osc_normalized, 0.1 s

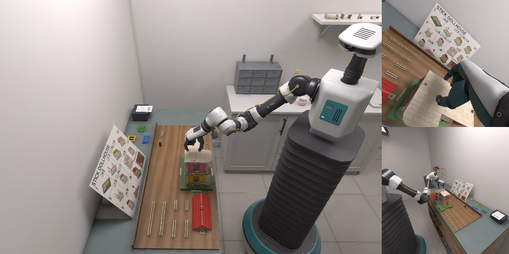R 477 -473 259, 2 -2 -100, 66 -75 3, 28, tips 15 16 124, 15 76 125, 6 43 75, -10 40 66, -22 39 59. Base. Camera 1149 86 1119, -59 -50 -63, -65 76 0

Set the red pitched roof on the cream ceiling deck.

[0.076, 0.069, -0.019, -0.002, -0.008, -0.028, 0.58, 0.000, 0.000, 0.000, 0.000, 0.000, 0.000, 0.000, 0.000, 0.000, 0.000, 0.000, 0.000, 0.000, 0.000, 0.000, 0.000, 0.000, 0.000]
